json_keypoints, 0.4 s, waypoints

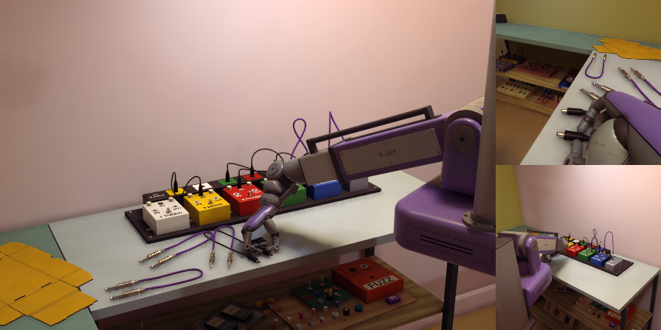R 514 163 -4, -47 22 -85, 43 90 -1, 0, tips 18 34 104, 19 59 104, 6 37 87, -8 31 79, -18 33 71. Base. Camera -451 1340 797, 61 -71 -34, -76 -65 -2
{"arm": {"points": [570.7, 136.9, 98.7, 509.6, 153.8, -3.6, 518.3, 171.8, -3.9], "thumb": [18.2, 33.9, 103.8], "index": [19.2, 59.4, 104.1], "middle": [6.3, 36.6, 86.8], "ring": [-8.4, 31.4, 78.6], "little": [-18.2, 32.5, 70.6]}, "base": [0.0, 0.0, 0.000]}

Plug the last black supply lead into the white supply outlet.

{"arm": {"points": [570.6, 136.9, 95.2, 508.3, 153.9, -6.4, 516.9, 171.9, -6.8], "thumb": [17.7, 37.7, 102.0], "index": [19.2, 55.1, 102.2], "middle": [6.3, 35.1, 83.3], "ring": [-8.4, 30.4, 75.0], "little": [-16.6, 31.5, 66.4]}, "base": [0.0, -0.1, 0.000]}
